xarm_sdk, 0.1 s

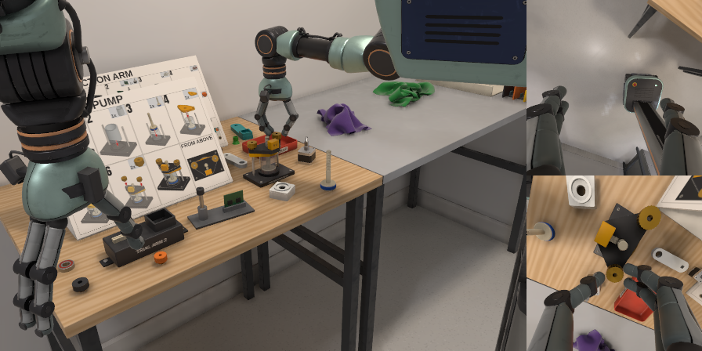R 534 -446 121, -1 0 -100, 99 12 -1, 25, tips 0 -22 146, 12 21 147, -12 21 147. L 376 356 265, 0 0 -100, 0 -100 0, 126, tips 0 75 145, 12 -74 147, -12 -74 147. Base. Camera 4 639 586, 42 -79 -45, -89 -45 -5
right.set_servo_cartesian([533.9, -445.9, 120.8, -179.7, 0.1, 96.7])
right.set_gripper_position(170)
right.move_thumb(0.0, -21.7, 145.7)
right.move_index(11.5, 20.6, 146.6)
right.move_middle(-11.5, 20.7, 146.8)
left.set_servo_cartesian([376.0, 356.3, 265.2, 179.9, 0.1, 0.0])
left.set_gripper_position(850)
left.move_thumb(0.0, 75.1, 145.4)
left.move_index(11.5, -74.1, 146.5)
left.move_middle(-11.5, -74.1, 146.5)
base.move(0.0, 0.0, 0.0)

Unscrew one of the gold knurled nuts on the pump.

right.set_servo_cartesian([534.6, -445.0, 120.7, -180.3, 0.1, 68.2])
right.set_gripper_position(171)
right.move_thumb(0.0, -21.8, 145.7)
right.move_index(11.5, 20.3, 146.2)
right.move_middle(-11.5, 20.3, 146.9)
base.move(-0.1, -0.1, 0.0)
